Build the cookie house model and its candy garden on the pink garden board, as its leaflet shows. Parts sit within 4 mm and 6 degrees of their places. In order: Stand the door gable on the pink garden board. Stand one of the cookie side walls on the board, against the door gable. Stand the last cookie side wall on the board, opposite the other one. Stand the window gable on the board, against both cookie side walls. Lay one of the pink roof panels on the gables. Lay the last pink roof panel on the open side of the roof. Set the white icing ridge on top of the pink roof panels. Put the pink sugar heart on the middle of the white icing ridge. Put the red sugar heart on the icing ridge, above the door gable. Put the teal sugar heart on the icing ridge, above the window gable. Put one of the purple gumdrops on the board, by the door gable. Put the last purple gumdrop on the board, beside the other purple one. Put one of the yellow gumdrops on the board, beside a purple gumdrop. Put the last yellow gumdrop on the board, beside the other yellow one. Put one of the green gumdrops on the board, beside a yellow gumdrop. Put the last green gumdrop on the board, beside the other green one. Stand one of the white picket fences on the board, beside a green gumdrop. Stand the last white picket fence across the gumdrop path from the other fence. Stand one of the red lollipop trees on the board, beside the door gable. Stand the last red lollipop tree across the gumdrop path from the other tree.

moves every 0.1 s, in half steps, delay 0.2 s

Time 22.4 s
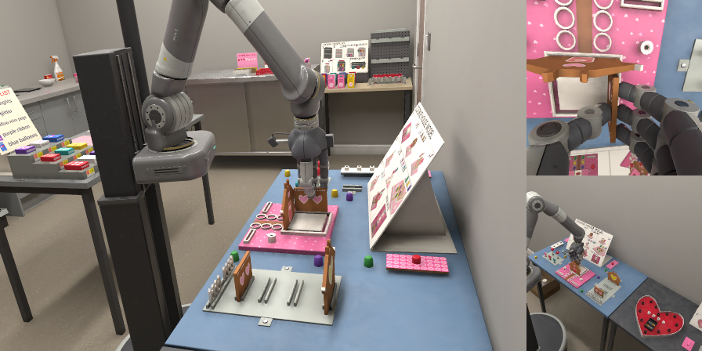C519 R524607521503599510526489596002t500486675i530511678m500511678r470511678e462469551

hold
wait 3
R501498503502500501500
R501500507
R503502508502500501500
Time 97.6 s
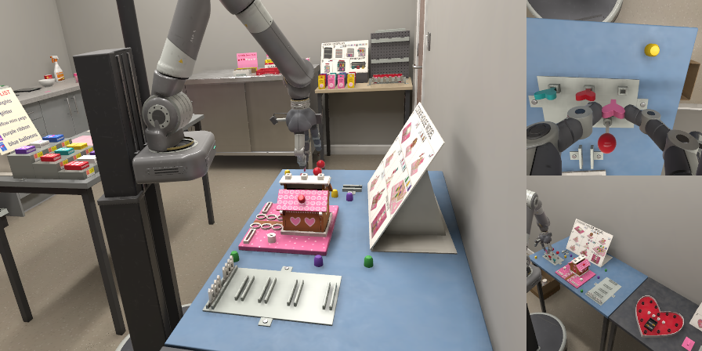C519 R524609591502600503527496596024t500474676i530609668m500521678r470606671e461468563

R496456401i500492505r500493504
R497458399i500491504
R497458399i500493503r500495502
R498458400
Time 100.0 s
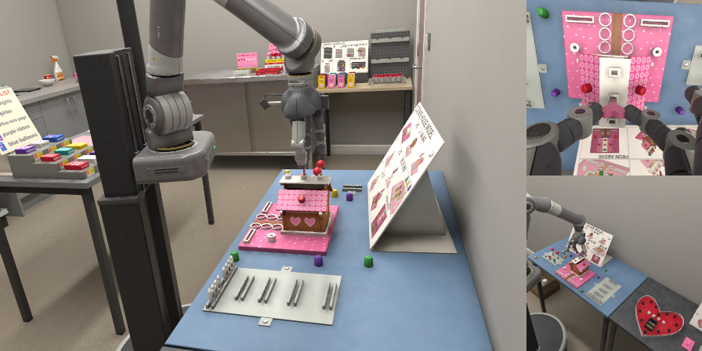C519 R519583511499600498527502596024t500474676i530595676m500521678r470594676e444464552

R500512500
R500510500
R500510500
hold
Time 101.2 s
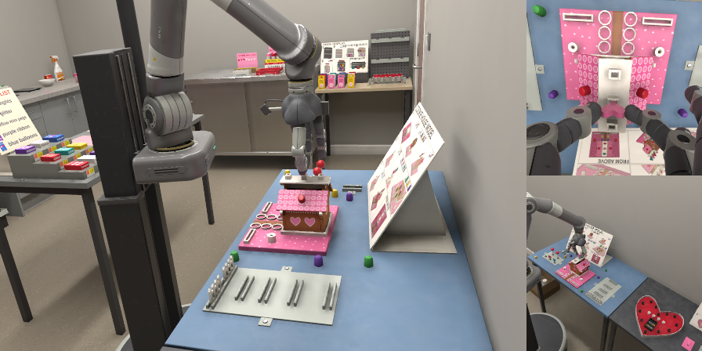C519 R519586511499600498527502596030t500471676i530595676m500524678r470594676e446464551

Rt500498500i500517491r500517491
Ri500522486r500517491
Rr500516489
Ri500513490r500514490
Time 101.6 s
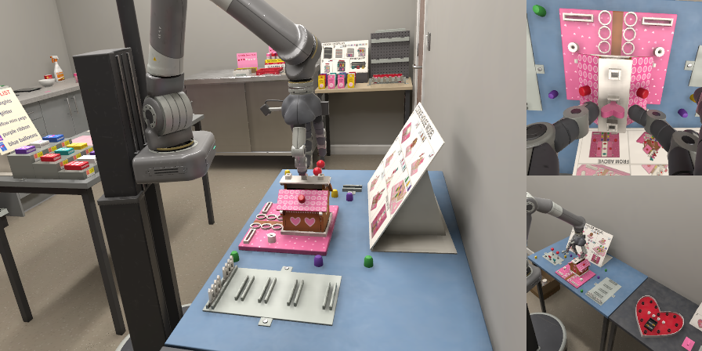C519 R519586511499600498527502596037t500469676i530610668m500529678r470609669e446464551

Ri500508493r500511491
Ri500505495
Ri500503498r500502498
Rr500505496
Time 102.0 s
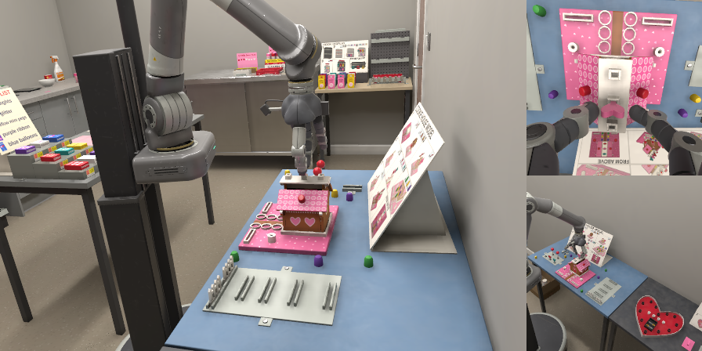C519 R519586511499600498527502596038t500469676i530623658m500529678r470620661e446464551

Rr500505496
R499488502
R498470504
R498466523
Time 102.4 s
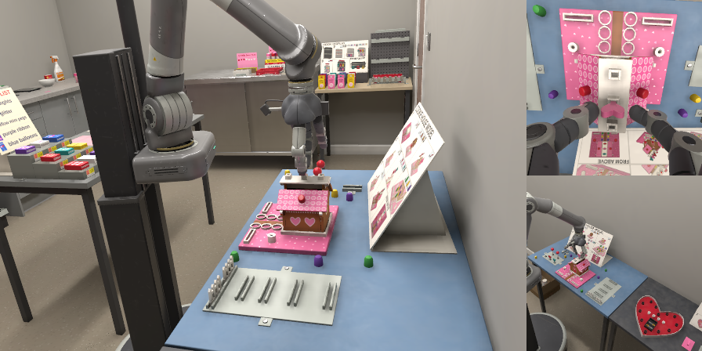C519 R519584512499600498527502596038t500469676i530625657m500529678r470624658e445464551

R494472550
R493488576502500501500
R495508595503500499500
R498530598
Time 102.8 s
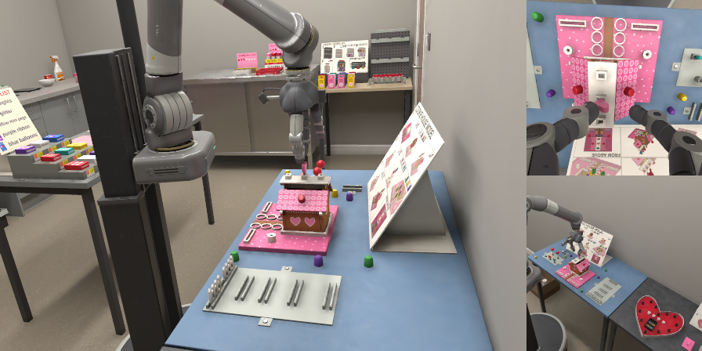C519 R518579522499600499527502596038t500469676i530625657m500529678r470623658e440462558

R502546596
R503556592503498499500
R504558590
R505556593504500500500
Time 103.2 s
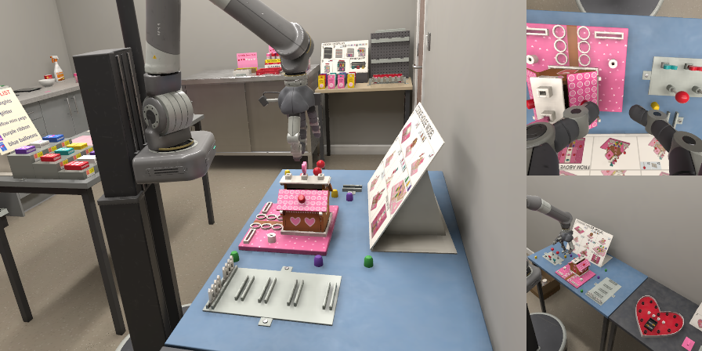C519 R519589543500600499526501596038t500469676i530625657m500529678r470623658e440462561

R507554594
R507554594504500497500
R504554595e543512494
R504550590504498497500
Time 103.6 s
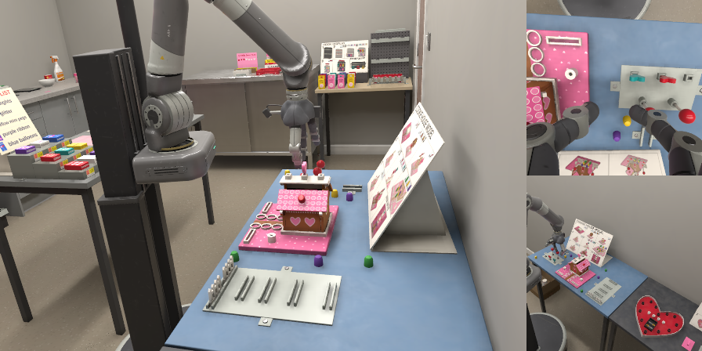C519 R520603567500600501527499596038t500469676i530625657m500529678r470623658e449464561

R505550584
R504544568
R503534546
R502520523
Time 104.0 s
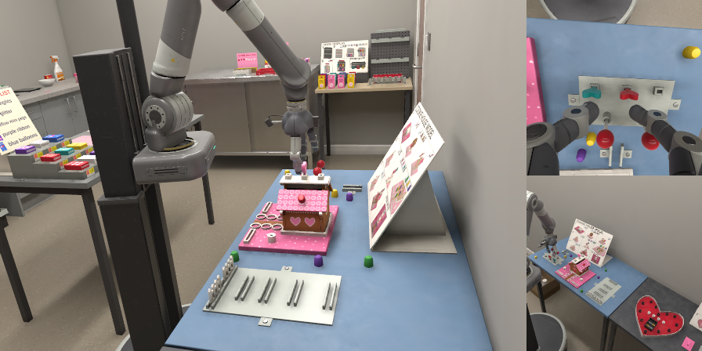C519 R521612583500600502526498597038t500469676i530625657m500529678r470623658e460468561

R500508509503500499500
hold
hold
R501502498
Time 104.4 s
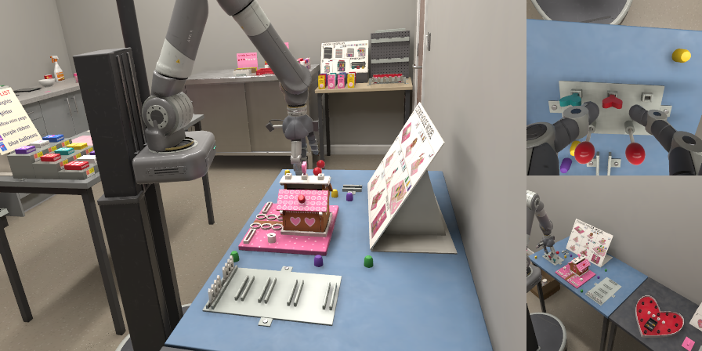C519 R521615586501600503526497597038t500469676i530625657m500529678r470623658e463469561

R501514498
R499526497501500498500
R499528497
R500522500
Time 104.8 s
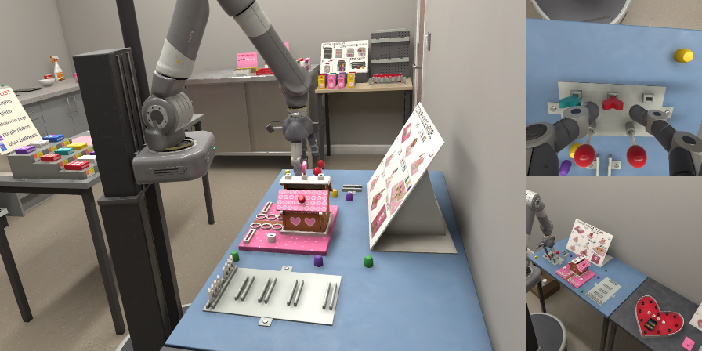C519 R521618586501600503526497597038t500469676i530625657m500529678r470623658e465470561

R499512502
hold
hold
hold
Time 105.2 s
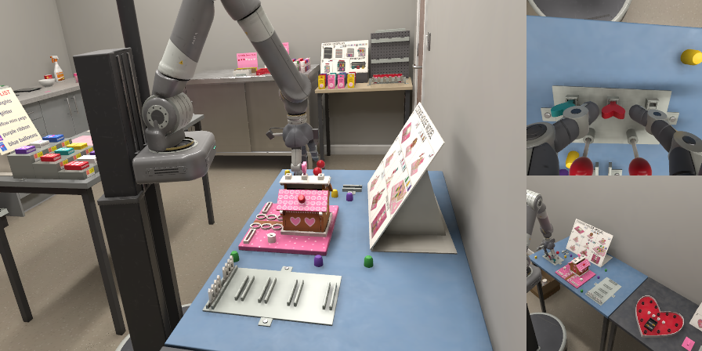C519 R521621586501600503526497597038t500469676i530625657m500529678r470623658e468471561

hold
Rt500505500m500494500
hold
Rt500505500m500494500
Rt500505500m500494500
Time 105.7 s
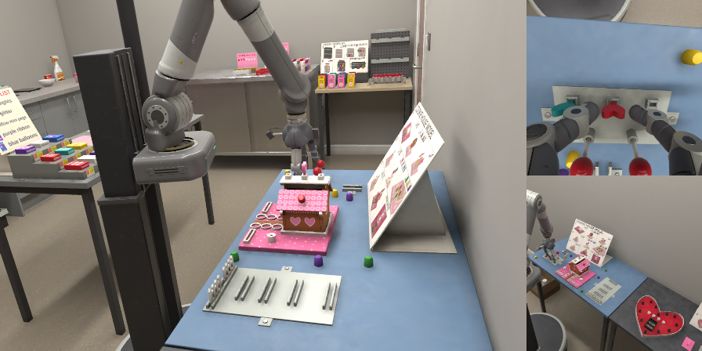C519 R521621586502600503526497597031t500472676i530625657m500525678r470623658e468471561

Rt500501500m500498500
Rt500504498i500498502m500492497r500500499
Rt500508497i500494505m500486494r500496503
Rt500512496i500493506m500482493r500493506
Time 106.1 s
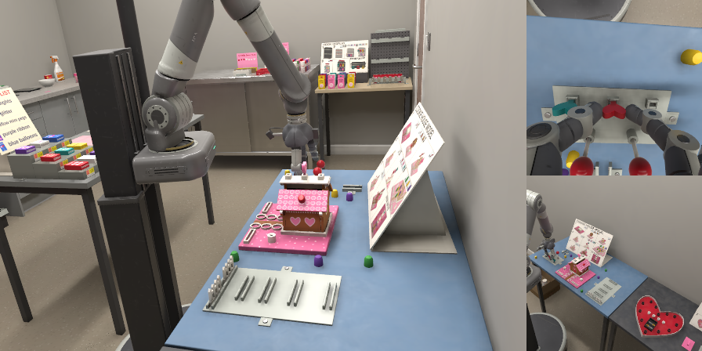C519 R521621586502600503526497597027t500473676i530625657m500524679r470623658e468471561

R501490498i500492506r500493506
R501470498t500512496i500492506r500494504
R499454484i500492506r500495504
R494446460i500492505r500495503
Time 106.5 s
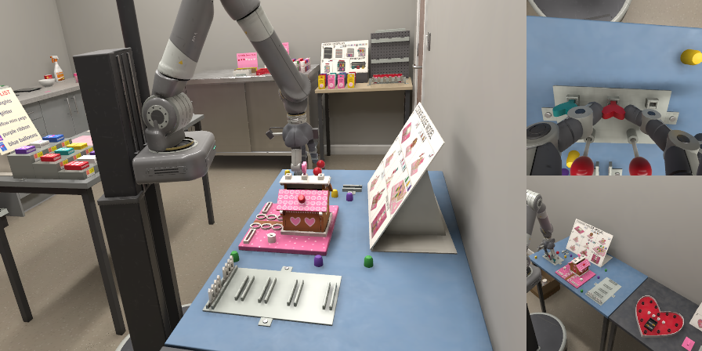C519 R521619585502600503526497597024t500474676i530616664m500522677r470614666e465470561

R490446436i500492505r500494504
R488450417i500492505
R486452407i500492505r500496503
R485454405i500493504r500498501
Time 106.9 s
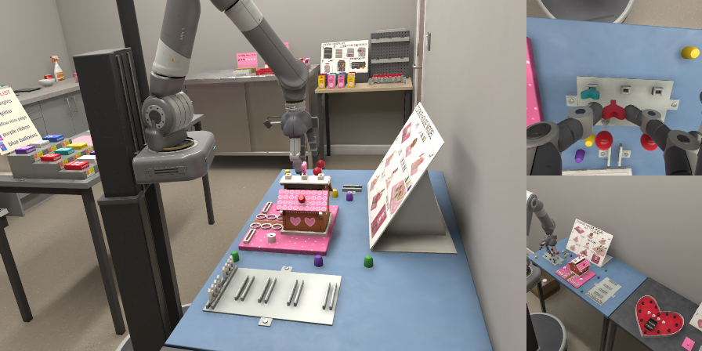C519 R519606572502600503526496597024t500474675i530606671m500522677r470606671e451465560

R485456405r500500499
R485456405r500503498
R485456405
R485456405496502503500i500498501
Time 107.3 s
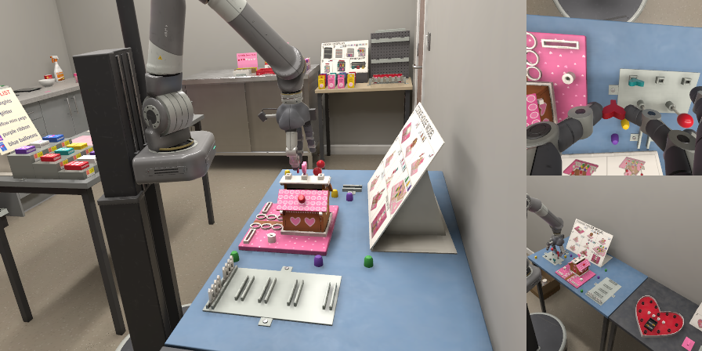C519 R516596551502600504526496597024t500474675i530599675m500522677r470601675e441462561

R482456406
R483456404
R483462408
R484468417
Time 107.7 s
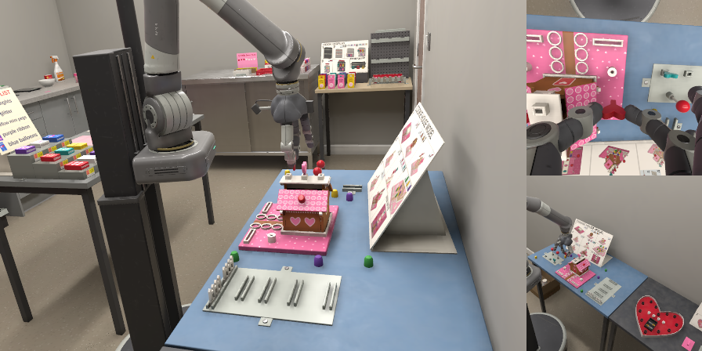C519 R512586530501600503526497596024t500474675i530598675m500522677r470606672e436462561

R487480434497500501500
R493494455
R496502476
R498502490
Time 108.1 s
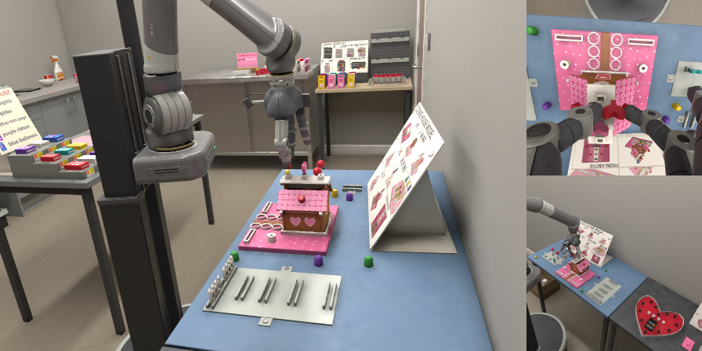C519 R509581515501600502526497596024t500474675i530598676m500522677r470606672e436462559

hold
hold
hold
R502502501497500501500
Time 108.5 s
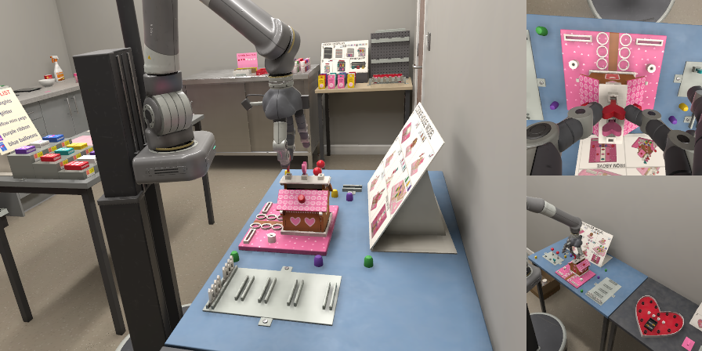C519 R509581514501600502526498596024t500474675i530598676m500522677r470606672e437462558

R501502503495500502500
R499504502495500502500
R500508500
R500512500498500499500
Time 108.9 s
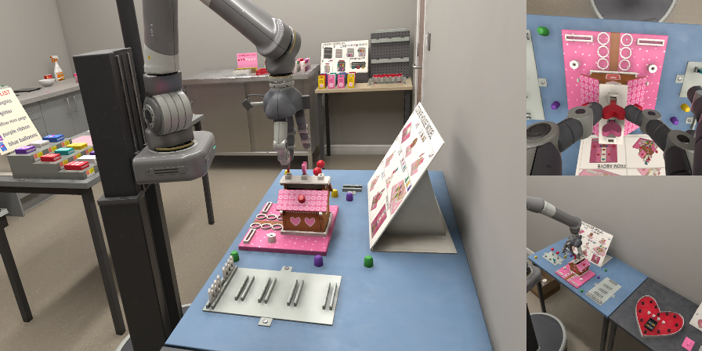C519 R509582514500600499526501596024t500474675i530598676m500522677r470606672e437462559

R500512500
R499510502
R500510500
R500512500
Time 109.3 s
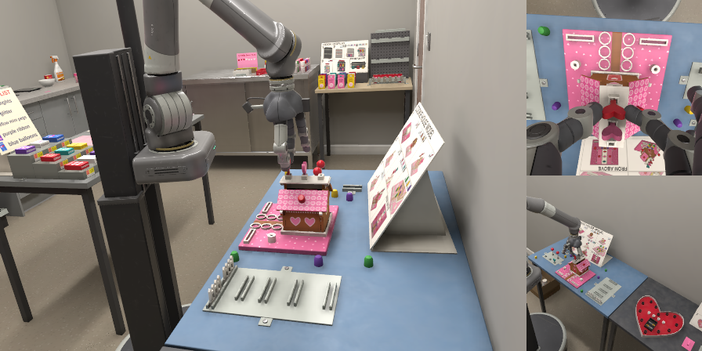C519 R509584514500600498526502596024t500474675i530598676m500522677r470606672e437462558

R500508500
hold
hold
Rt500508498m500489497r500501499
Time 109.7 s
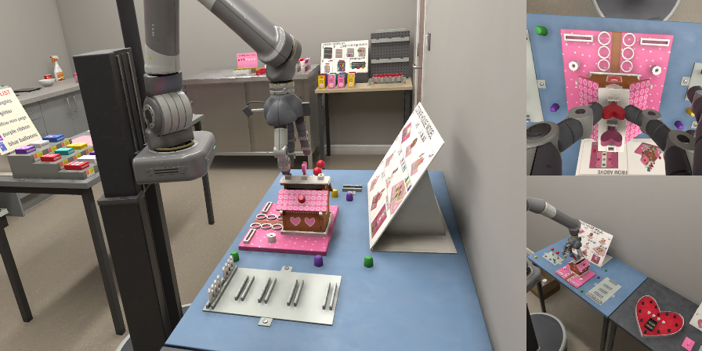C519 R509586514500600498526502596024t500474675i530598676m500522677r470606672e438462557

Rt500502499m500497499r500501500
Rt500499500m500501500r500501500
Rt500497500m500502500
Rt500496500m500503500
Rt500496500m500503500
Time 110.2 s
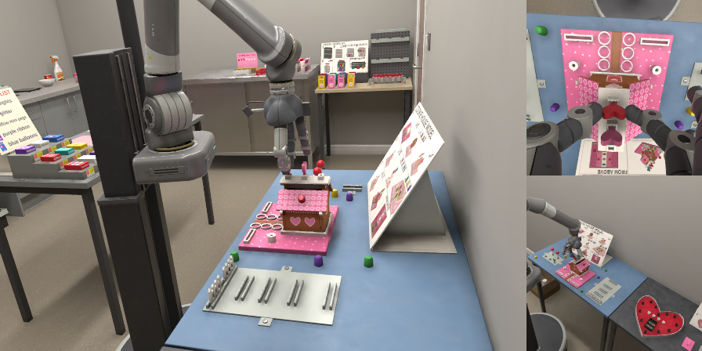C519 R509586514500600498526502596028t500473676i530598676m500524678r470606671e438462557

Ri500503498m500504500r500503498
Ri500515491r500508494
Ri500520487r500514490
Rm500501500r500511492
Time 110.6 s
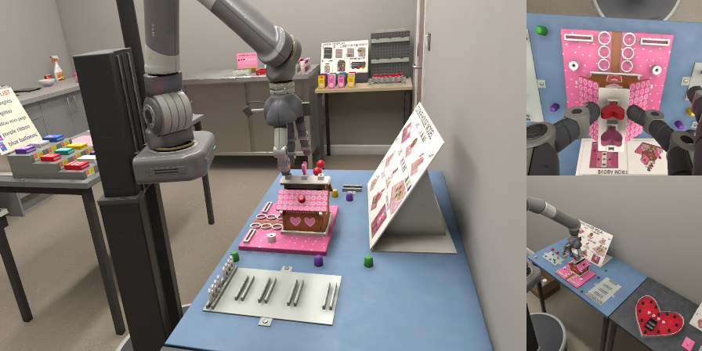C519 R509586514500600498526502596036t500469676i530602673m500528678r470607671e438462557

Ri500513490m500501500r500509493
Ri500509493r500505496
Rr500505496
Ri500503497
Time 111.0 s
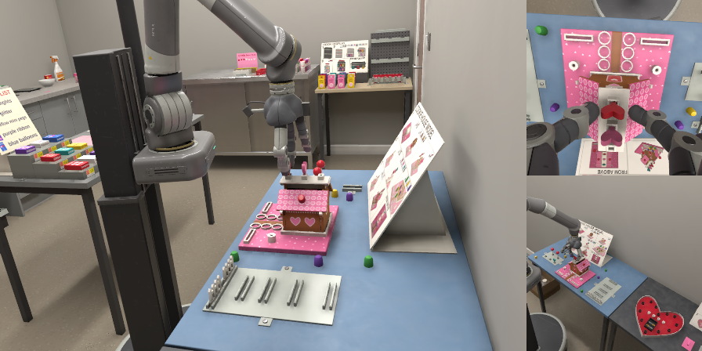C519 R509586514500600498526502596037t500469676i530620661m500529678r470616665e438462557

Rr500505496
R499494502i500501499r500505495
R499478502r500505496
R500466513
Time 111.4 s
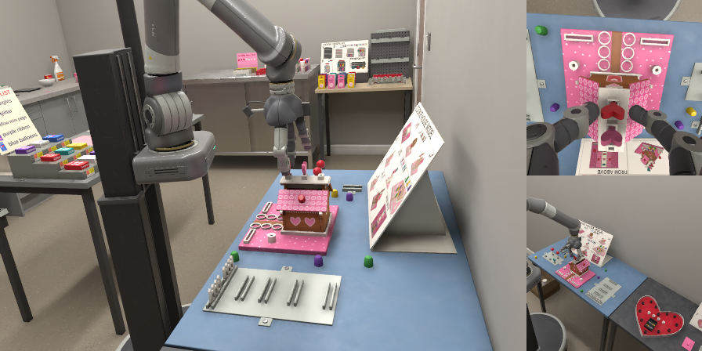C519 R509586514500600498526502596037t500469676i530624657m500529678r470621660e438462558

R499468539502500501500r500505496
R498478565504500500500
R500498586r500502498
R502522596502500501500
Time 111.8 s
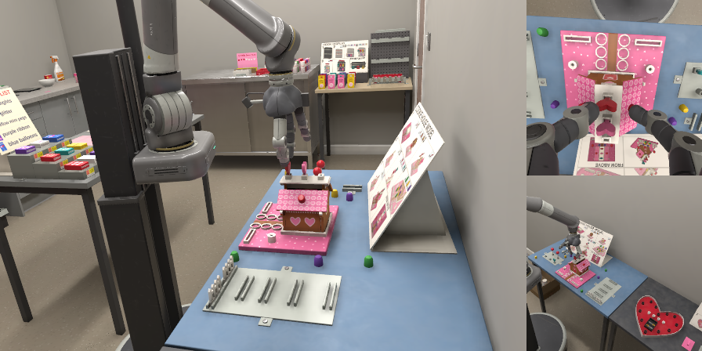C519 R509579522501600500526500596037t500469676i530625657m500529678r470624658e433461564

R505546593504500502500
R508560586504500500500
R513566581
R517568581503500499500
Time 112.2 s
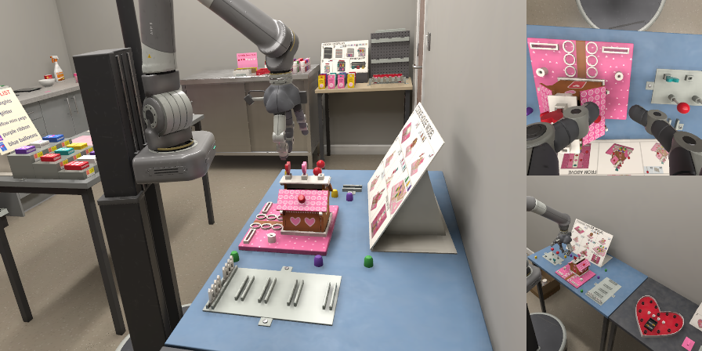C519 R510588543500600501527499596037t500469676i530625657m500529678r470625657e433461566

R522570581
R522568576504500497500e563514465
R520566571e566518467
R518560561e566520476
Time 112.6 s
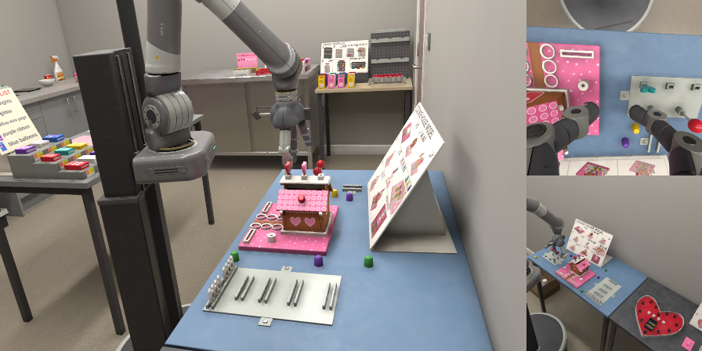C519 R514602559500600501527499596037t500469676i530625657m500529678r470625657e446463560

R515548544503498499500e555518486
R508534526
R502516510
R501504503
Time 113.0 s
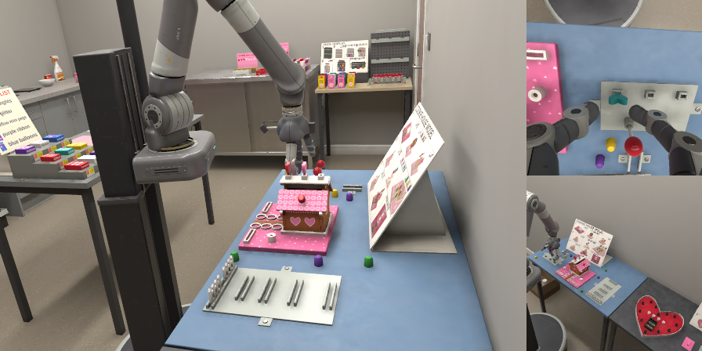C519 R517614571500600503526497596037t500469676i530625657m500529678r470625657e458467556

hold
hold
hold
R499514497
R499526497503502499500
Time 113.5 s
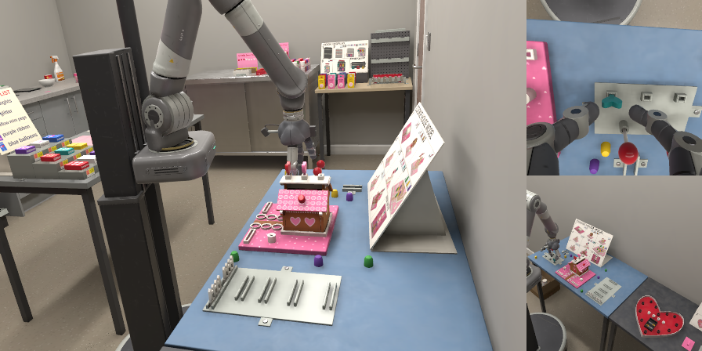C519 R517615571501600503526497596037t500469676i530625657m500529678r470625657e458467556

R499528497
R498522499
R499514502
R500504500
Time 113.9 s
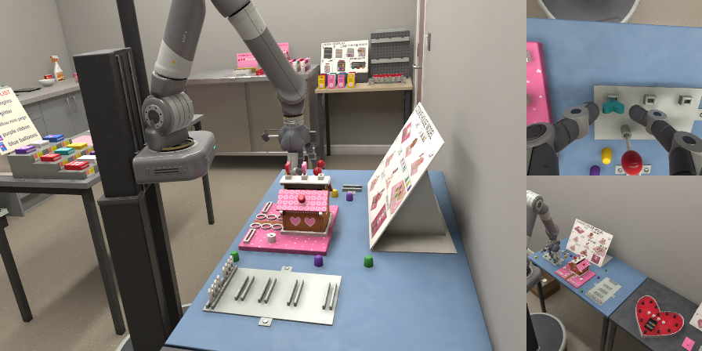C519 R517620571501600504527495596037t500469676i530625657m500529678r470625657e463469554

hold
hold
Rt500504500m500496500
Rm500495500
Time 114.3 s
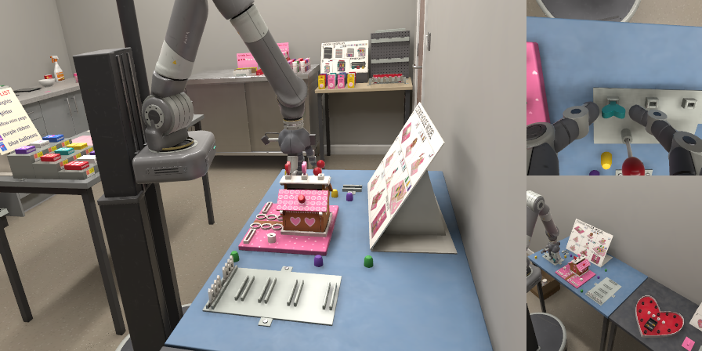C519 R517621571501600504527495596037t500469676i530625657m500529678r470625657e463470554

Rt500504500m500495500
Rt500504500m500495500
Rt500504500m500495500
Rt500501500m500499500
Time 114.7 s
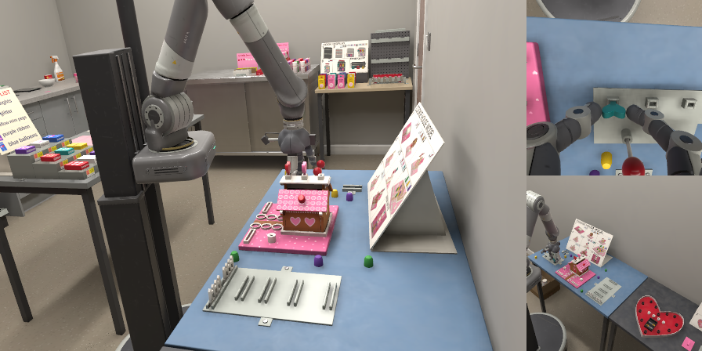C519 R517621571501600504527495596028t500473676i530625657m500524678r470625657e463470554

Rt500504499i500497502m500492497r500497502
Rt500508497i500493506m500486494r500493506
R500498500t500511496i500492506m500482493r500493506
R500480500i500492506m500484494r500492506
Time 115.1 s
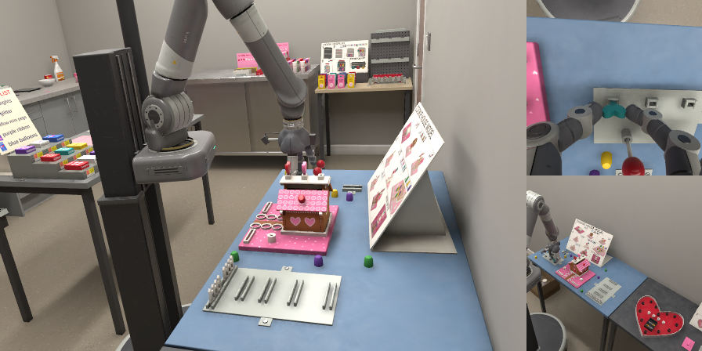C519 R517621571501600504527495596026t500474676i530623658m500523678r470623658e463470554

R500460496i500492506m500484495r500492506
R493446481t500511497i500492505r500492506
R487440463i500492505r500492505
R482436443i500492505r500492505
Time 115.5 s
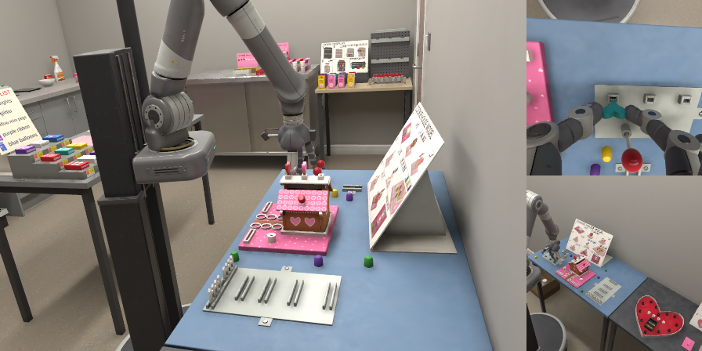C519 R517613569501600504527496596025t500474675i530612667m500522677r470612667e456466556

R480434429499500502500i500493504m500483494r500492505
R485434423i500493504r500492505
R497436421i500493504r500493504
R513436420499500502500
